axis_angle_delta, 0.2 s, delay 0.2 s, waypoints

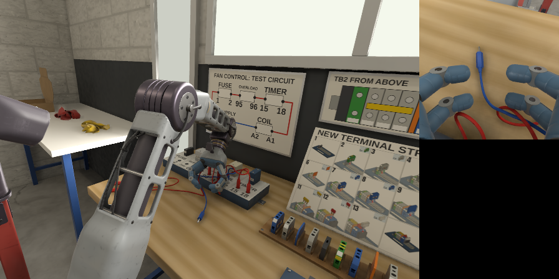R 707 98 862, -69 -26 -68, -36 93 0, 37, tips 19 -27 130, 18 26 130, -18 26 131, -18 -27 131. Base. Camera 247 -312 1246, 72 62 -32, 66 -75 5

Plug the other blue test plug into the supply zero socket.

position: 0.2 -0.2 -0.2; rotation: 0.02 -0.05 1.00 1.6; gripper: 3.8; thumb: 0.0 0.0 0.0; index: 0.0 0.1 0.0; middle: 0.0 0.0 0.0; ring: 0.0 0.0 0.0
